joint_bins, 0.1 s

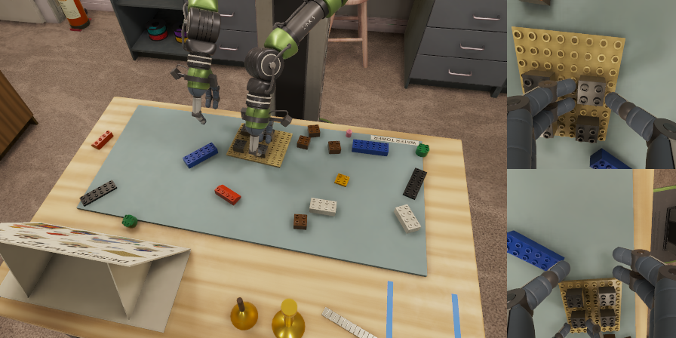R joints -17 -19 95 -21 -40 -147, 377 -158 95, 0 0 -100, -100 7 0, 46, tips 0 -32 145, 12 31 146, -12 31 146. L joints -35 2 67 -29 -40 -132, 434 10 50, -4 1 -100, 100 -9 -5, 32, tips 0 24 143, 12 -25 146, -12 -25 146. Torso joints 805. Base. Camera 1065 199 816, -57 -20 -80, -24 97 -6

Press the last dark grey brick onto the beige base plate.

112 131 125 121 124 141 94 128 128 128 128 128 128 128 128 128 134 122 143 132 122 121 82 128 131 129 128 126 128 128 126 128 128 128 128 128
